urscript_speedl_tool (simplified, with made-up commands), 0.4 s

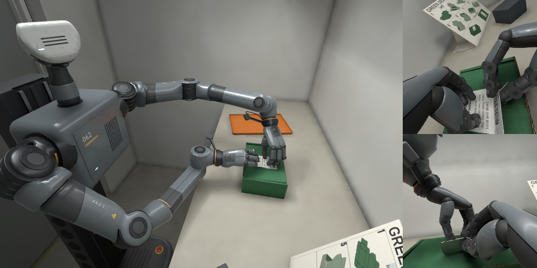R 196 529 657, 77 50 39, 63 -53 -57, 0, tips 17 40 123, 24 57 124, 6 56 125, -13 52 120. L 258 542 661, -7 100 -2, -28 0 96, 24, tips 17 -26 123, 25 -67 124, 6 -68 123, -15 -70 121. Base. Camera 1483, -1 53 85, 100 3 0

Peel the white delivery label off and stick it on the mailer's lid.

right: speedl(in_tool([0.000, 0.000, 0.000, 0.00, 0.00, 0.00]), a=5)
right: rq_move(181)
right: set_thumb([-0.002, -0.042, 0.000])
right: set_index([0.003, 0.022, 0.003])
right: set_middle([0.000, 0.023, 0.000])
right: set_ring([-0.004, 0.033, 0.002])
left: speedl(in_tool([0.000, 0.000, 0.000, 0.00, 0.00, 0.00]), a=5)
left: rq_move(182)
left: set_thumb([0.000, 0.000, 0.000])
left: set_index([0.000, -0.005, 0.000])
left: set_middle([0.000, 0.000, 0.000])
left: set_ring([0.000, 0.000, 0.000])
set_base([0.000, 0.000, 0.000])
